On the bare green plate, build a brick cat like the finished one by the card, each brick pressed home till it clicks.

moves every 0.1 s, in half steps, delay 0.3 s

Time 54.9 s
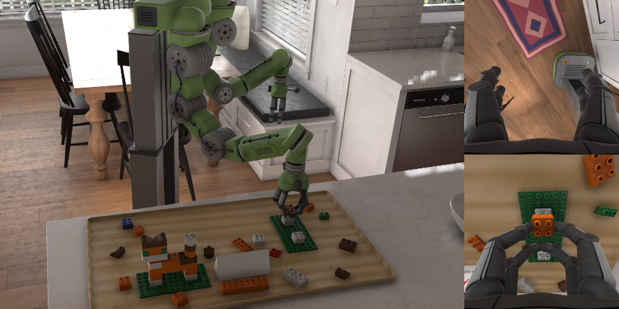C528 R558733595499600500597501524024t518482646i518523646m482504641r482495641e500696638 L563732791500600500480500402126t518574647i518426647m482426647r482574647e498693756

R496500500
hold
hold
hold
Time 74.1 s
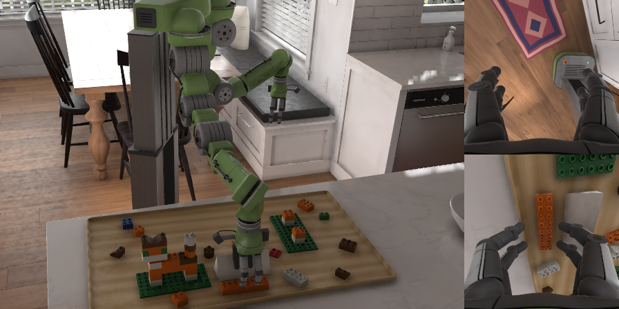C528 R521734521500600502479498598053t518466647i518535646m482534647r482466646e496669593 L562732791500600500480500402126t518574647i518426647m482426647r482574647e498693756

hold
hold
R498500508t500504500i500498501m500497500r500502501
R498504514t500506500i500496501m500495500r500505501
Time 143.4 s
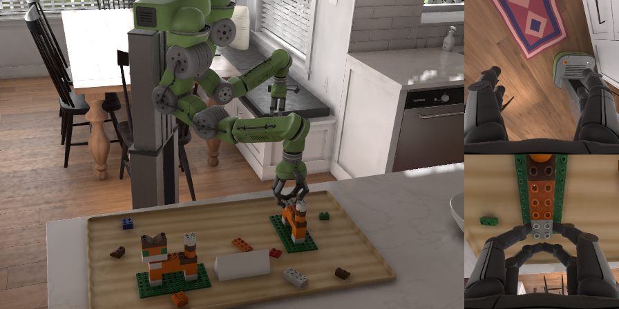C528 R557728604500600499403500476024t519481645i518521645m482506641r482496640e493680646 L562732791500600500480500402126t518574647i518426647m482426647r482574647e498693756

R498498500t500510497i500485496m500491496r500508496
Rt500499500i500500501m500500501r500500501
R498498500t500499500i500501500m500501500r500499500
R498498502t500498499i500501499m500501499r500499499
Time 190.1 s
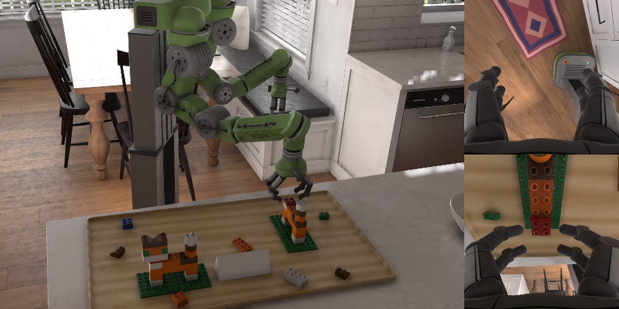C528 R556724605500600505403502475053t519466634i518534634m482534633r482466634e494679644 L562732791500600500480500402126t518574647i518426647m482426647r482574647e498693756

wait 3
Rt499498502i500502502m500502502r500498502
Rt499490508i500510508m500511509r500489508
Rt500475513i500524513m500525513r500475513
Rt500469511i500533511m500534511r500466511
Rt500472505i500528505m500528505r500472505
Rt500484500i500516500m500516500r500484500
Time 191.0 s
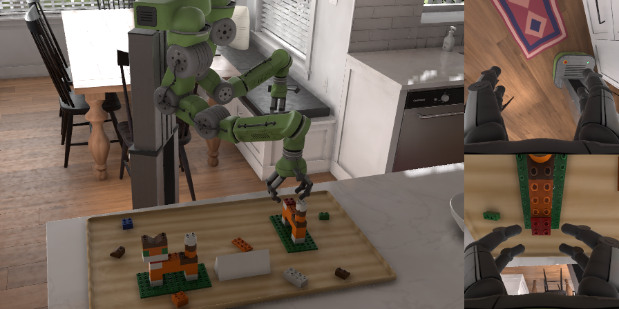C528 R556724605500600505403502475066t518459639i518541639m482541639r482459639e494679644 L562732791500600500480500402126t518574647i518426647m482426647r482574647e498693756

hold
Rt500498499
hold
R498492498t500506500i500495500m500494500r500506500
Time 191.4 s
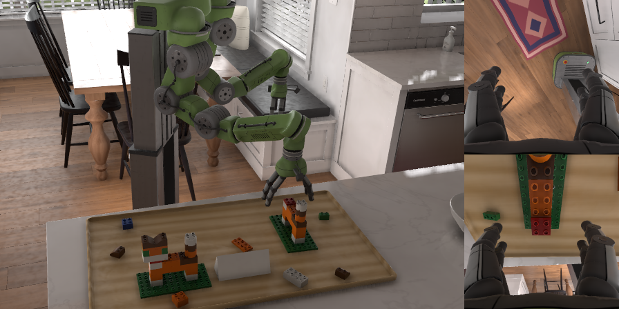C528 R556724605500600505403502475126t518427647i518573647m482573647r482427647e494679644 L562732791500600500480500402126t518574647i518426647m482426647r482574647e498693756

R498480496t500512500i500489500m500489500r500511500
R500468488500498500500t500512500i500489500m500488500r500511500e510486490
R499458476500494500500t500509499i500490499m500489499r500511499e517482483
R501450460498490500500t500506500i500490500m500489500r500511500e521474475
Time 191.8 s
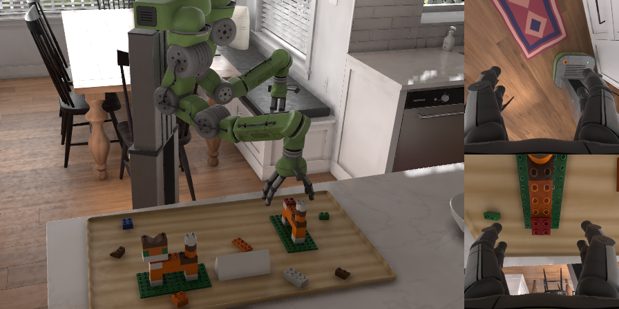C528 R556723604500600505403502475125t518430647i518570647m482570647r482430647e494678644 L562732791500600500480500402126t518574647i518426647m482426647r482574647e498693756

R500448446498486500500t500505500i500489500m500488500r500511500e525468467
R502446436498484500500t500505500i500488500m500488500r500512500
R502448432498484498500t500506500i500489500m500488500r500511500
R502450430498484498500t500507500i500489500m500488500r500512500
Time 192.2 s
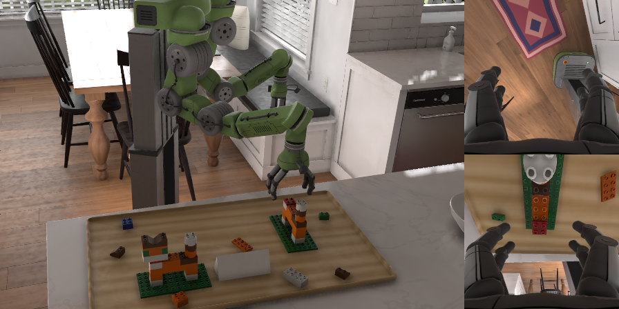C528 R557714598500600505405501469099t518442647i518557647m482555647r482444647e497674640 L563732791500600500480500402126t518574647i518426647m482426647r482574647e498693756

R502456430498484498500t500508500i500488500m500488500r500512500
R502468430498482500500t500509500i500490500m500495500r500505500
R500480430498482500500t500509500i500495500m500495500r500505500
R502494430498484498500t500509500i500497500r500504500
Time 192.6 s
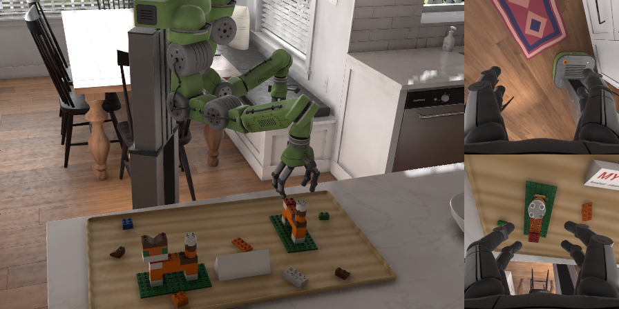C528 R558704583500600504409502458078t518450647i518543647m482541647r482458647e503665632 L562732791500600500480500402126t518574647i518426647m482426647r482574647e498693756

R502506430496484498500t500501500m500498500r500502500
R502520430496482498500t500509499i500483497m500484497r500516497
R502536432496482498500t500502500i500499500m500499500r500501500
R500550432496484498500i500500499m500501500r500501500
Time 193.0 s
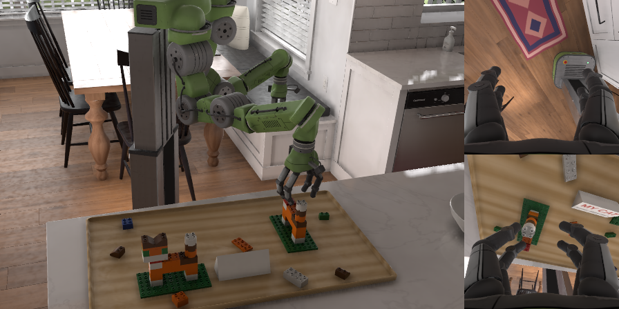C528 R558701568500600504415502447059t518461647i518536647m482535647r482464647e508659621 L562732791500600500480500402126t518574647i518426647m482426647r482574647e498693756

R502562430496484498500t500501500i500507501m500507501r500494501
R502570430496484498500
R502576434496484498500
R502576440496484498500
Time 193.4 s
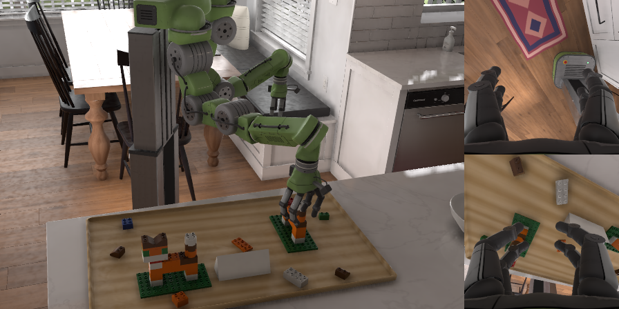C528 R559709552499600502423501436052t518464647i518532646m482532646r482468646e512660612 L562732791500600500480500402126t518574647i518426647m482426647r482574647e498693756

R500572450496486498500r500499500
R501564466496492498500
R501554482496496498500
R500540494498498498500
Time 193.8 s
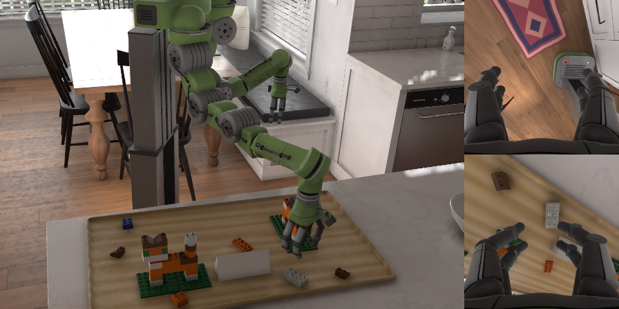C528 R560725538499600501431500427053t518465646i518534647m482534646r482466647e515662601 L562732791500600500480500402126t518574647i518426647m482426647r482574647e498693756

R498522500
R498508502
hold
hold
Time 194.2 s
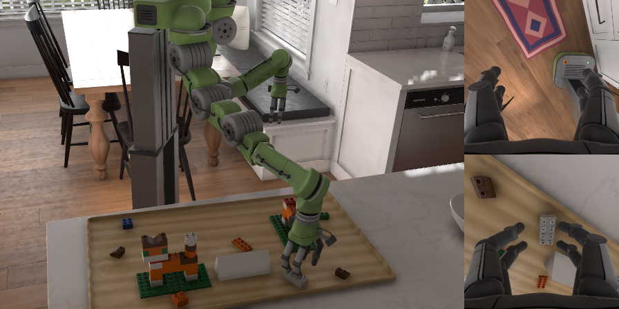C528 R560735534500600501434500425053t518465646i518534647m482534646r482466646e516662597 L562732791500600500480500402126t518574647i518426647m482426647r482574647e498693756

hold
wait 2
R500496504
hold
R498496504
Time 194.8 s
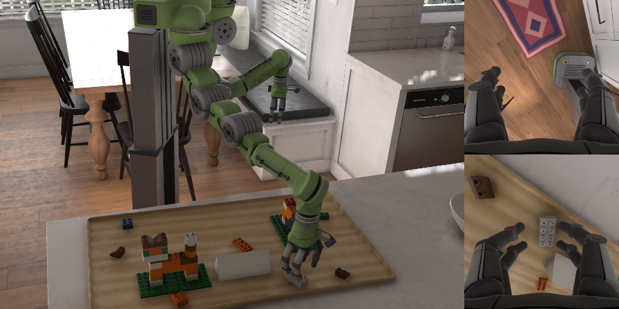C528 R560736534500600500433500425053t518465646i518534647m482534646r482466646e516663597 L562732791500600500480500402126t518574647i518426647m482426647r482574647e498693756

hold
hold
hold
R496492502
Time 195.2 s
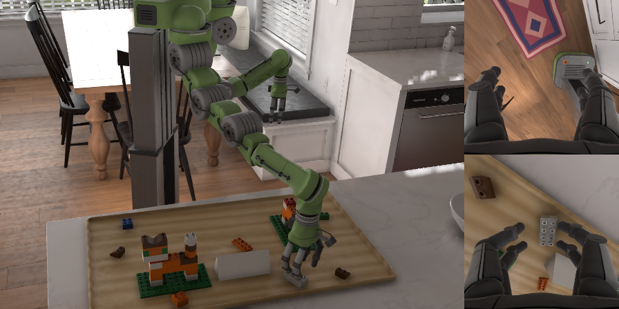C528 R560736534500600500433500425053t518465646i518534647m482534646r482466646e516663597 L562732791500600500480500402126t518574647i518426647m482426647r482574647e498693756

R494488502500502500500
R488490500500508500500
R482496501500510500500
R484498499498508500500
R488502500498506500500
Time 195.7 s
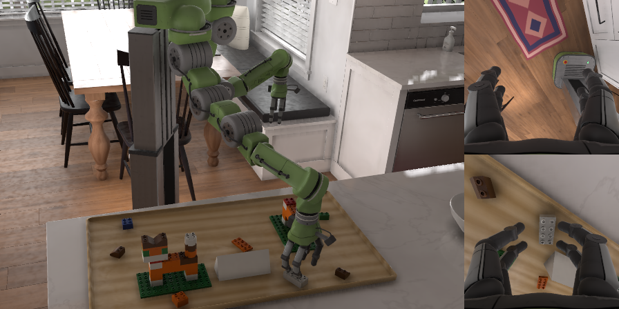C528 R559735534500600500433500426053t518465646i518534647m482534646r482466646e516663597 L562732791500600500480500402126t518574647i518426647m482426647r482574647e498693756

R494504502500504500500
R498504502
hold
hold
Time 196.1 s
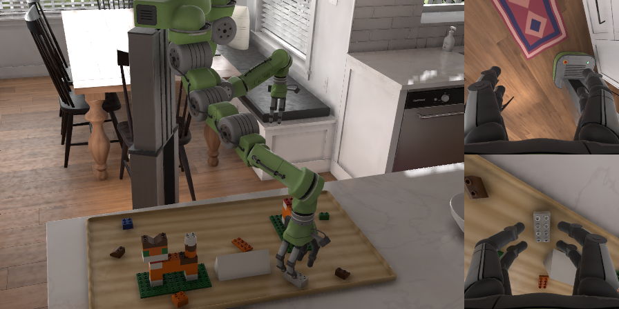C528 R557735533500600500428500430053t518465646i518534647m482534646r482466646e514665598 L562732791500600500480500402126t518574647i518426647m482426647r482574647e498693756

hold
R498514502t500505500i500494500m500495500r500505500
R498530502t500511500i500489500m500489500r500511500
R498534502t500512500i500488500m500488500r500512500
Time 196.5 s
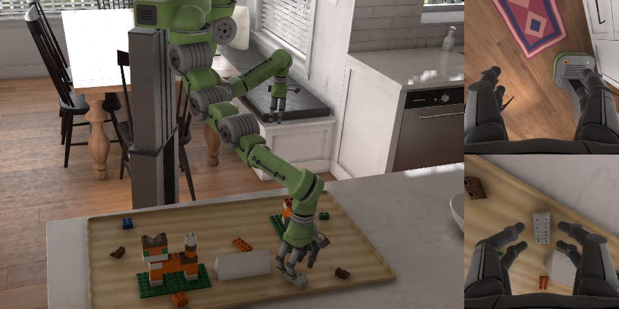C528 R557736533500600500428500430053t518465646i518534647m482534646r482466646e514665597 L562732791500600500480500402126t518574647i518426647m482426647r482574647e498693756

R500526500t500512500i500488500m500488500r500512500
R498516502t500508500m500492500r500508500
R498506502t500510497i500485495m500486496r500514496
Rt500523489i500467483m500468484r500532484
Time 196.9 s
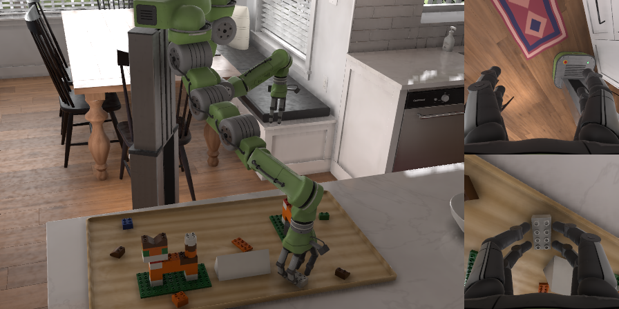C528 R557742533500600500428500430032t518476647i518524647m482524646r482476647e515665597 L562732791500600500480500402126t518574647i518426647m482426647r482574647e498693756

R498502502t500534480i500453469m500454470r500546470
Rt500534480i500453468m500454469r500546469
Rt500533481i500454469m500454470r500545471
Ri500454470m500455471
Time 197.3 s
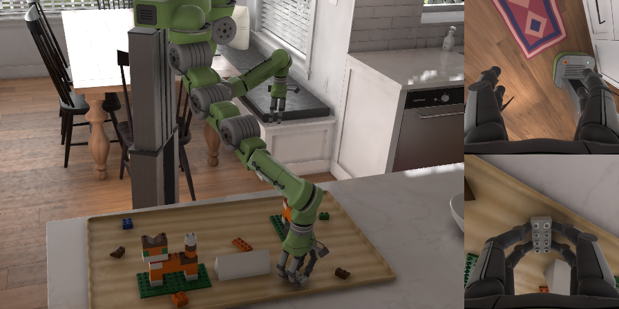C528 R557743533500600500428500430025t518479646i518521646m482521646r482479646e515665596 L562732791500600500480500402126t518574647i518426647m482426647r482574647e498693756

hold
R498496502
R498492502
R498474504
R498452508
R503434518500504500500
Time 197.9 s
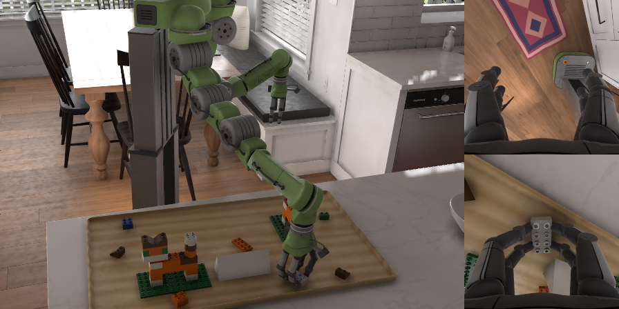C528 R557743533500600500428500430025t518480646i518520646m482520646r482480646e515666596 L562732791500600500480500402126t518574647i518426647m482426647r482574647e498693756

R509422530500506500500
R518412549500510500500
R522410569502516500500
R525410585502520502500
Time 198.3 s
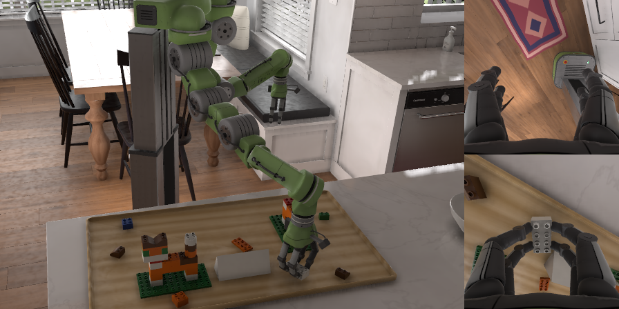C528 R557735534500600500428500431025t518480646i518520646m482520646r482480646e514665598 L562732791500600500480500402126t518574647i518426647m482426647r482574647e498693756

R521410593502520502500
R515418598502522500500
R509428600502522500500
R503446600502522502500
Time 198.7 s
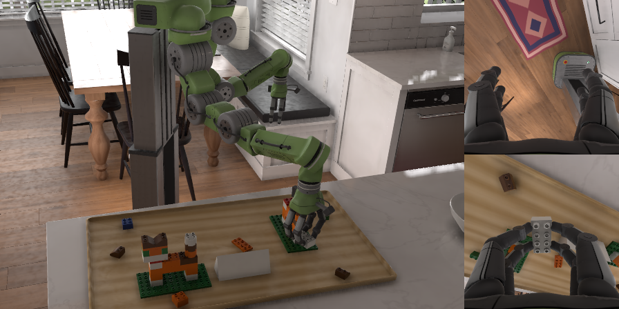C528 R562716547500600499421500439024t518480646i518520646m482520646r482480646e514664608 L562732791500600500480500402126t518574647i518426647m482426647r482574647e498693756

R497464598502522502500
R491486598502522502500
R485502599502522502500
R479522595502522502500
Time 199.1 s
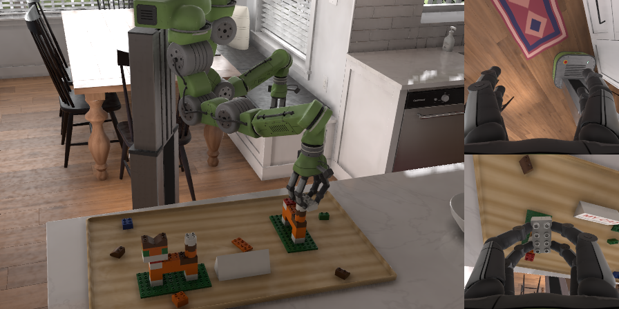C528 R564701568501600499412500452024t518480646i518520646m482520646r482480646e511662621 L562732791500600500480500402126t518574647i518426647m482426647r482574647e498693756

R475540589502522502500
R476556573504518502500
R480562555504512500500
R485562532502508500500
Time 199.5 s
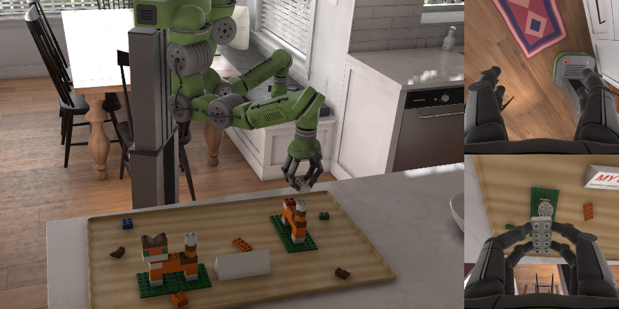C528 R562701588501600498406500467024t518480646i518520646m482520646r482480646e504665634 L562732791500600500480500402126t518574647i518426647m482426647r482574647e498693756

R493554516
R496534506
R496514502
hold
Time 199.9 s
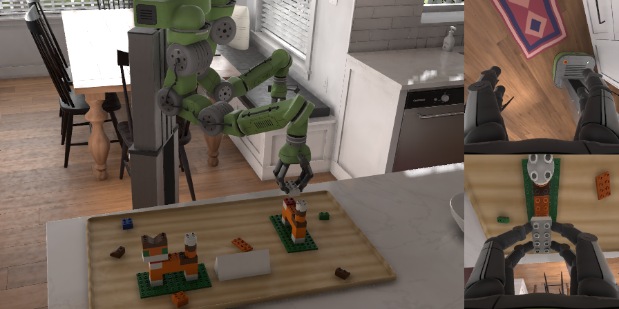C528 R558713600501600499403500476024t518480646i518520646m482520646r482480646e497676642 L562732791500600500480500402126t518574647i518426647m482426647r482574647e498693756

hold
R498498500
hold
hold
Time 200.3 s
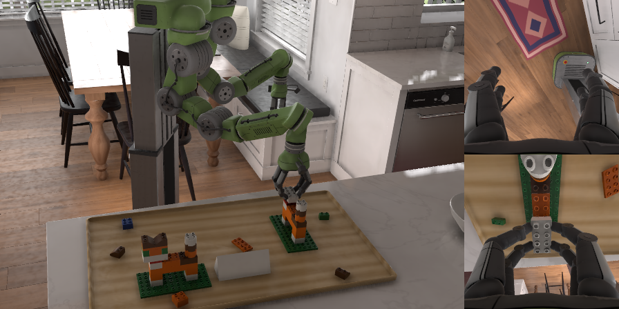C528 R557718601500600500403500477024t518480646i518520646m482520646r482480646e497679642 L563732791500600500480500402126t518574647i518426647m482426647r482574647e498693756

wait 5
R498500498
hold
hold
hold
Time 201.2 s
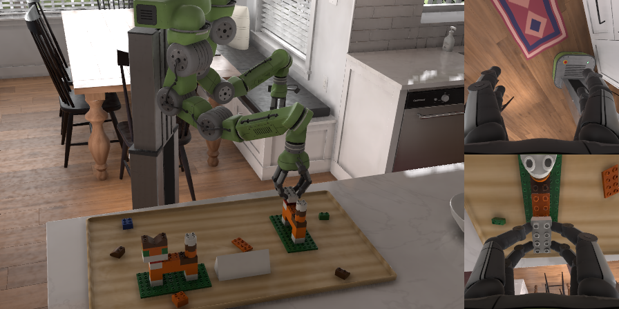C528 R557718601500600500403500477024t518480646i518520646m482520646r482480646e497679642 L562732791500600500480500402126t518574647i518426647m482426647r482574647e498693756

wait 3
R498504500
R498510498500500502500
R498510498
R498508500e498498502
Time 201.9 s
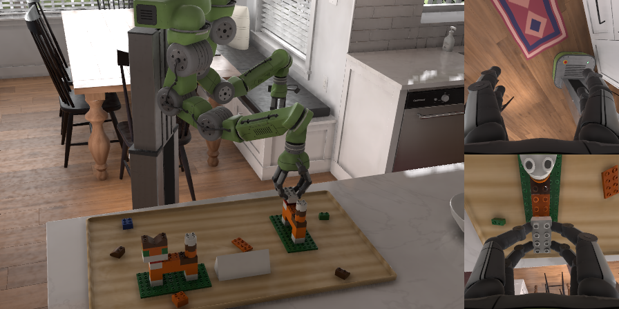C528 R557718601500600500403500477024t518480646i518520646m482520646r482480646e497679642 L562732791500600500480500402126t518574647i518426647m482426647r482574647e498693756

R498512502e496502504
R498520502
R496522502
R496522500
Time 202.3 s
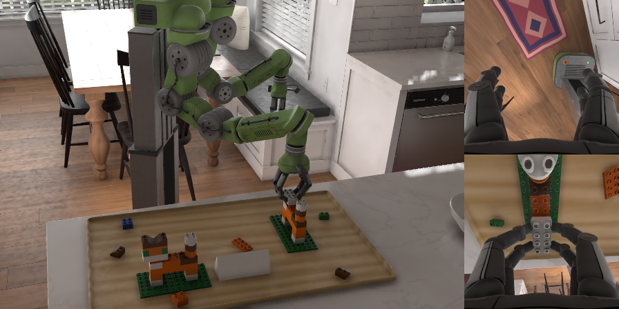C528 R558720600499600500403499477024t518480646i518520646m482520646r482480646e497680642 L562732791500600500480500402126t518574647i518426647m482426647r482574647e498692756

R498520500
R498514500
R498510500
R498506500
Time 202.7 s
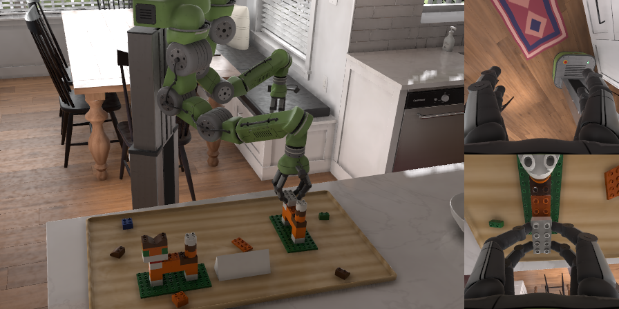C528 R558721600500600499403500477024t518480645i518520646m482520645r482480645e497681642 L562732791500600500480500402126t518574647i518426647m482426647r482574647e498692756

R496504502
hold
hold
hold
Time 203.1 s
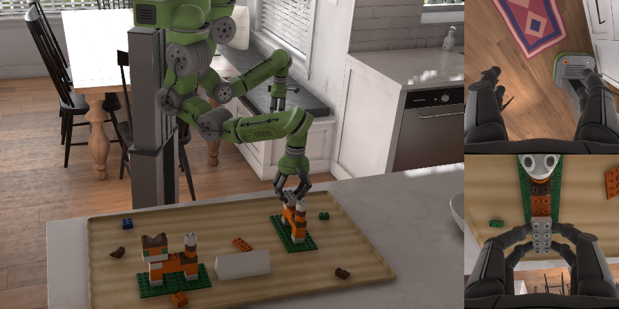C528 R558721600499600500403499477024t518480645i518520646m482520645r482480645e497680642 L562732791500600500480500402126t518574647i518426647m482426647r482574647e498692756

R496502502t500518493i500474489m500474489r500526489
R496500502t500501500i500499500m500499500r500501500
R496498502t500499500i500501500m500501500r500499500
Rt500499500i500501500m500501500r500499500
R498498500t500499500i500501500m500501500r500499500
R498494500t500498500i500502500m500502500r500499500
R498488500t500491500i500510500m500509500r500491500
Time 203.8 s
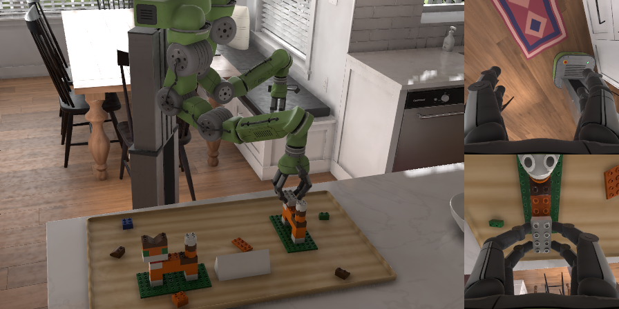C528 R558721600499600500403499477029t518478646i518523646m482523646r482478646e497680642 L563732791500600500480500402126t518574647i518426647m482426647r482574647e498692756

R498478500t500488500i500512500m500511500r500488500
R498470502t500491500i500509500r500490500
R498464500r500495500
R498466500
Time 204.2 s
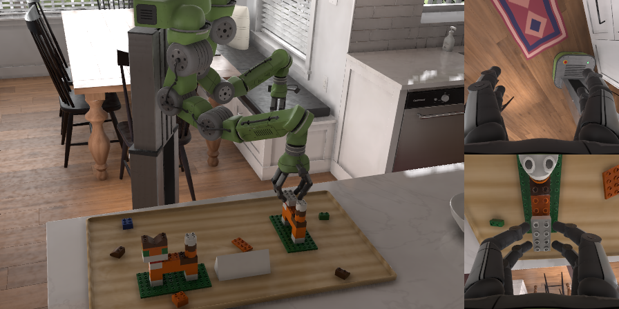C528 R557719600499600500403499477040t518472646i518528646m482527646r482473646e497679642 L562732791500600500480500402126t518574647i518426647m482426647r482574647e498692756

R498474500
R498486502
hold
R498498500
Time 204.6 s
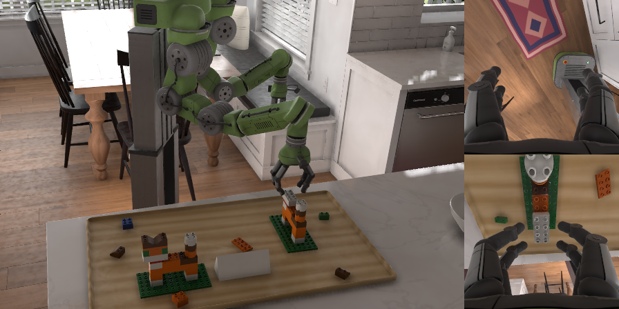C528 R557712600499600500403499477053t518466646i518534646m482534646r482466646e497674642 L562732791500600500480500402126t518574647i518426647m482426647r482574647e498692756

hold
B499499500
B492495500
B480488500
B468480499
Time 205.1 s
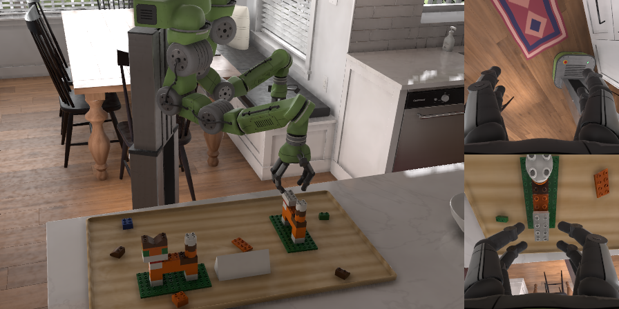C528 R557711601499600500403499477053t518466646i518534646m482534646r482466646e497673642 L562732791500600500480500402126t518574647i518426647m482426647r482574647e498692756

B460475499
B460475499
B466479500
B478486500
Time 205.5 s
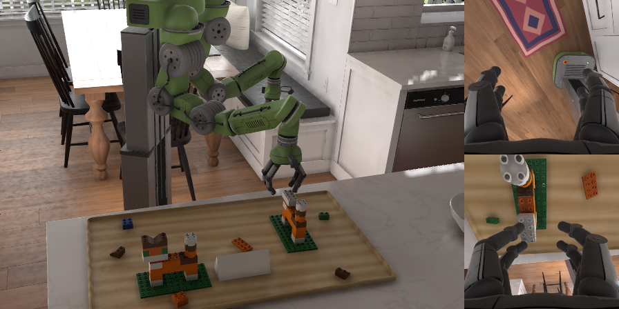C528 R547711597499600499403499477053t518466646i518534646m482534646r482466646e488673639 L552733787499600500480499402126t518574647i518426647m482426647r482574647e489692752

hold
hold
hold
hold
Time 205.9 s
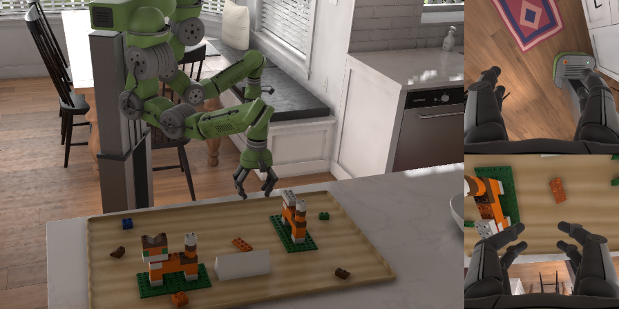C528 R528711589500600501403500477053t518466646i518534646m482534646r482466646e472673632 L534731780501600501479501402126t518574647i518426647m482426647r482574647e472692746

hold
hold
hold
hold
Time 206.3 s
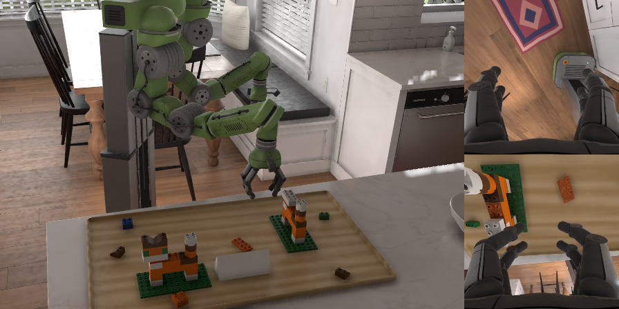C528 R534712592498600500403498477053t518466646i518534646m482534646r482466646e472673632 L540733782499600500480500402126t518574647i518426647m482426647r482574647e473692747

hold
hold
R506494506
R508486506
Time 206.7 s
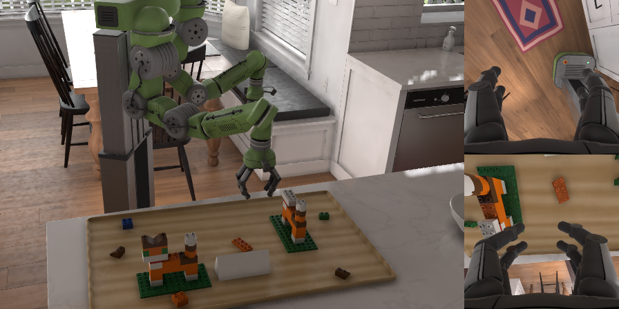C528 R531711591499600500403500477053t518466646i518534646m482534646r482466646e472673632 L536732781500600500479500402126t518574647i518426647m482426647r482574647e473692746

R522480513500502500500
R543480523500504500500
R569484534500504498500
R589490543500506498500
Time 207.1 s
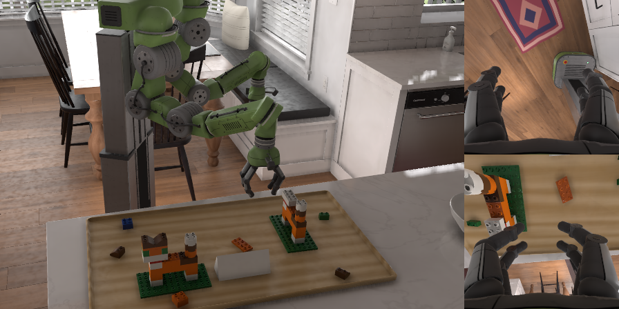C528 R534710592499600500403499477053t518466646i518534646m482534646r482466646e473672632 L538732781500600500479500402126t518574647i518426647m482426647r482574647e473692746

R604498551500506500500e572482500
R606506553500506500500e574474504
R606520553500508498500e574486506
R604534551500508496500
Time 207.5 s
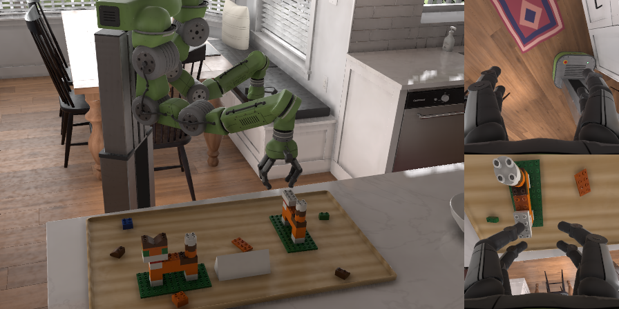C528 R550707599499600500402499481053t518466646i518534646m482534646r482466646e483670631 L537732781500600500479500402126t518574647i518426647m482426647r482574647e473692746

R598552549500506496500
R587568543500506496500
R567578532
R545580521
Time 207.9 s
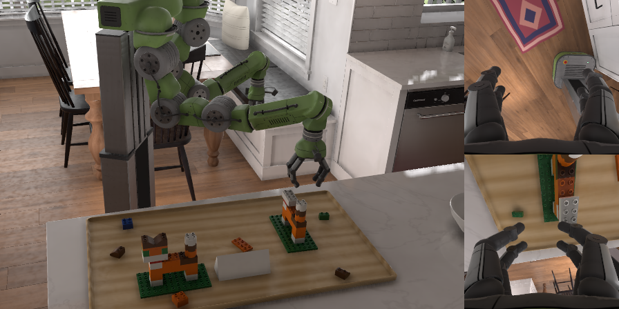C528 R573713610498600500401498486053t518466646i518534646m482534646r482466646e500666632 L537732781500600500479500402126t518574647i518426647m482426647r482574647e473693746

R522574513500502496500
R506560506
R498538500
R496518498500500496500
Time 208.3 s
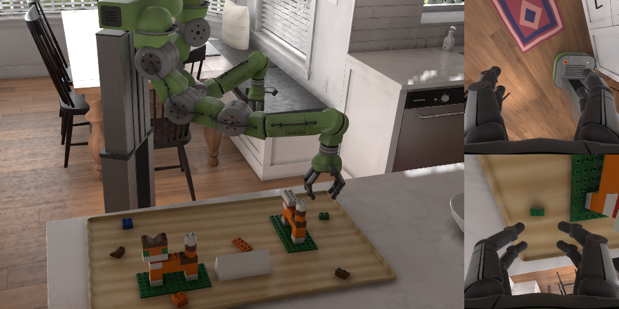C528 R586729617498600500401498488053t518466646i518534646m482534646r482466646e511670634 L538732781500600500479500402126t518574647i518426647m482426647r482574647e473693746

hold
hold
hold
hold
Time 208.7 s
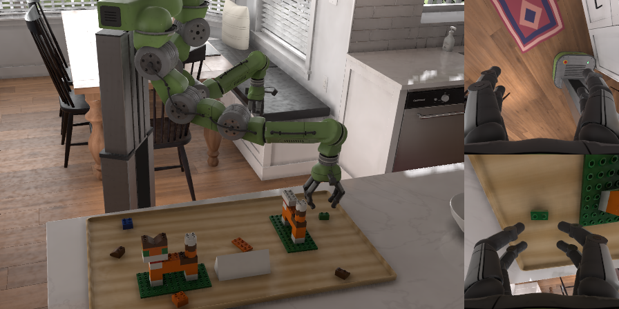C528 R586737617499600500401499489053t518466646i518534646m482534646r482466646e511674634 L537732781500600500479500402126t518574647i518426647m482426647r482574647e473692746

hold
hold
R496498498
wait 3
R500506492500502500500
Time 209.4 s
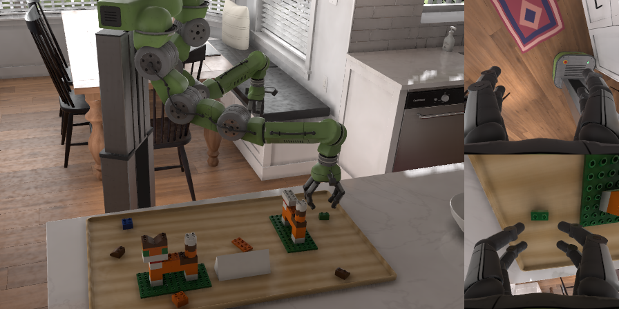C528 R587736617500600500401500489053t518466646i518534646m482534646r482466646e511674634 L537732781500600500479500402126t518574647i518426647m482426647r482574647e473692746

R504512486500506500500
R504520486
R502524492
R500520496500502500500
